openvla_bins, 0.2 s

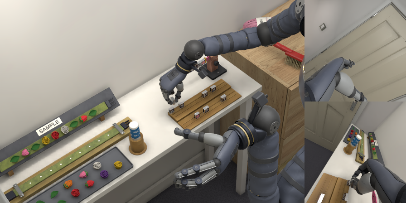R 79 -3 1911, 9 68 73, -90 36 -23, 0, tips 15 35 124, 16 56 125, 7 45 63, -10 43 56, -22 42 51. L 59 113 1092, -100 -1 2, 3 -77 64, 96, tips 15 12 123, 21 -106 124, 4 -106 125, -13 -107 122, -28 -104 102. Base. Camera 1486, -9 -68 -73

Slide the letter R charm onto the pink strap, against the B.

120 122 133 133 169 172 0 128 128 128 128 128 128 128 128 128 128 128 128 128 128 128 128 128 128 128 128 128 255 128 128 128 128 128 128 128 128 128 128 128 128 128 128 128 128 128 128
